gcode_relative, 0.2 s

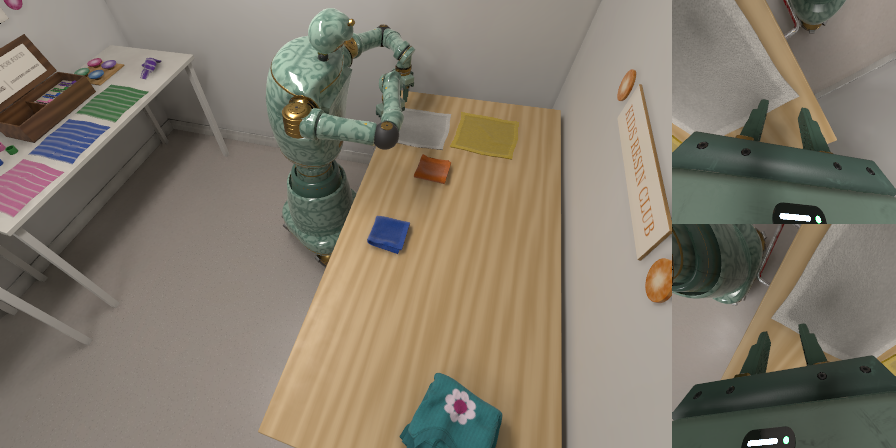R 363 71 875, 2 2 -100, 70 72 3, 40. L 359 293 873, 2 -1 -100, -71 70 -2, 43. Base. Camera 659 -1176 1894, -27 54 -80, 94 34 -8

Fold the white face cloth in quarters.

T1 G91 G1 X-7.9 Y-0.4 Z-17.7 A0.6 B-0.6 C0.1 S40.4
T2 G91 G1 X-7.9 Y3.0 Z-17.5 A-0.7 B-0.6 C0.2 S42.7
